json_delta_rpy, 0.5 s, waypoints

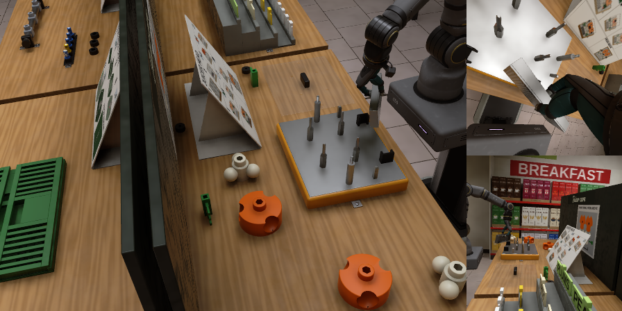R 329 85 161, -60 8 -79, 66 -51 -55, 0, tips 13 34 103, 17 46 104, 3 46 104. Base. Camera 967 1033 949, -16 -72 -67, -96 28 -8

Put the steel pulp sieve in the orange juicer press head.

{"arm": {"position": {"x": 27.1, "y": 62.8, "z": -3.2}, "rotation": {"roll": -0.3, "pitch": 0.2, "yaw": 25.1}, "thumb": {"thumb_x": 2.0, "thumb_y": 19.0, "thumb_z": -8.8}, "index": {"index_x": 0.2, "index_y": -11.8, "index_z": -5.1}, "middle": {"middle_x": 0.2, "middle_y": -5.2, "middle_z": -2.4}}}
